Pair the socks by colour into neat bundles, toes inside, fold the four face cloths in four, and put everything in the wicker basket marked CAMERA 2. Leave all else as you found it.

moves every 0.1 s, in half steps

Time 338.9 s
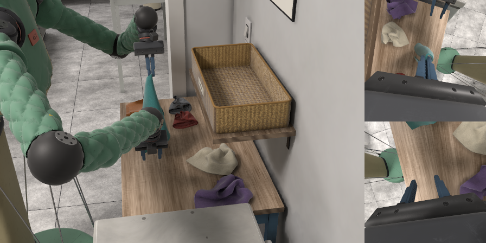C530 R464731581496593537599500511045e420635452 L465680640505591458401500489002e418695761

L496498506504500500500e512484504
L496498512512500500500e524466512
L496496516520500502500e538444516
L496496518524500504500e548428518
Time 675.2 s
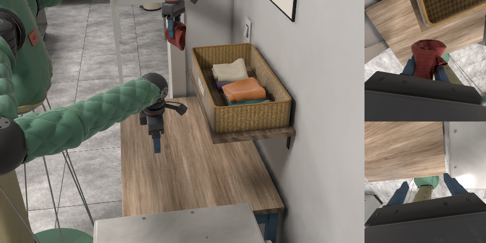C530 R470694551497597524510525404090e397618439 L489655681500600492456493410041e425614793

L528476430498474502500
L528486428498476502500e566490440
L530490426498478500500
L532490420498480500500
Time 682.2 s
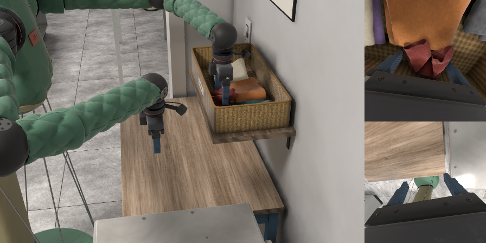C530 R470694552497597524510525404090e397618439 L527682597498600500511500401110e473621712

L496514502500500496500
L496506502500500496472
hold
L494496502500500498490
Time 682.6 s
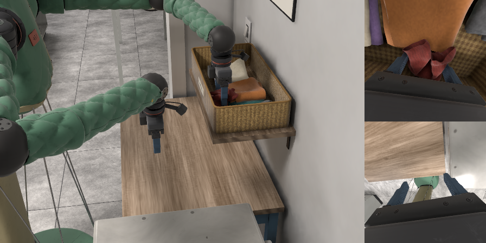C530 R470694551497597524510525404090e397618439 L527684597500600500511500401073e473622713

L494496502500500500490
L494496502500500500490
L496496500500500500490
L496496502500500500490
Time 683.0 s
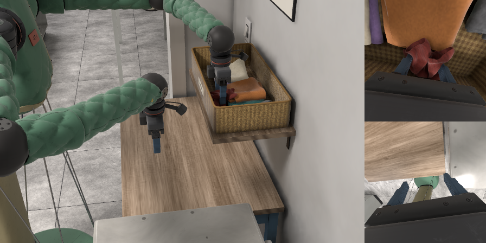C530 R470694551497597524510525404090e397618439 L526684597500600500511500401053e473622713

L496498502500500500490
L496498502500500500490
L494496502500500500490
L496496502500500500490
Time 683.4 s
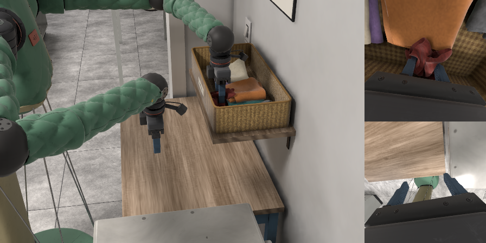C530 R470694551497597524510525404090e397618439 L526684597500600501511501401033e473622713

L496496502500500500490
L496496502500500500490
L498496502500500500490
L498498502500500500493
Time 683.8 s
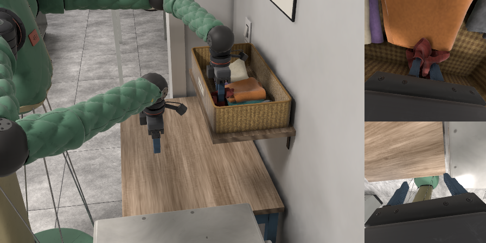C530 R470694551497597524510525404090e397618439 L526683597500600501511501401017e473622713

hold
hold
L498496502498500498492
L496496502498500498492
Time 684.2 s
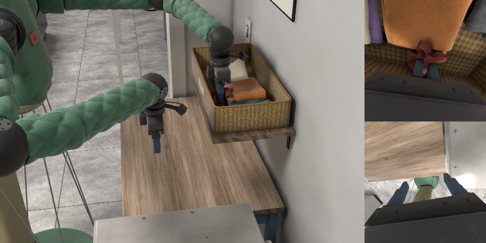C530 R470694551497597524510525404090e397618439 L526684597500600500511500401011e473622713

L494496502500500500494
L494494502500500500494
L494494502500500500495
L496494502500500500495
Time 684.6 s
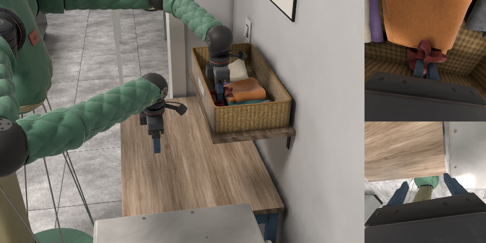C530 R470694551497597524510525404090e397618439 L525683597500600500511500401009e473622713

L496496502500500500495
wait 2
L496494502
L496490502500500498500
L496482502500500496500
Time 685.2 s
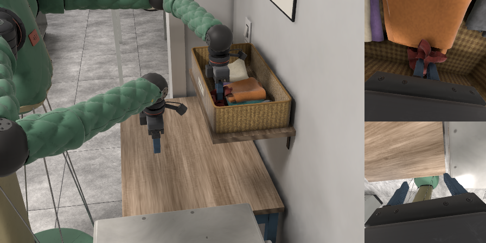C530 R470694551497597524510525404090e397618439 L525682597501600500511500401009e473622713

L494478502500502494500
L494474502
L494470502502500494500
L494466502502500492500e504480486
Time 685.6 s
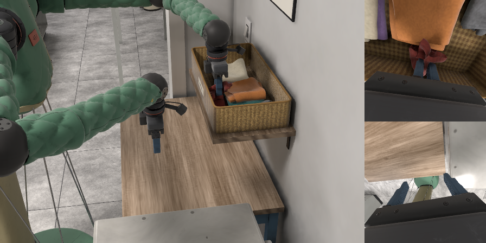C530 R470694552497597524510525404090e397618439 L524678597505600501511500401009e473619714

L494464500502500488500e502476492
L494458502502500486500e502476492
L494454502502500484500e502474494
L494450502500500484500e502472492
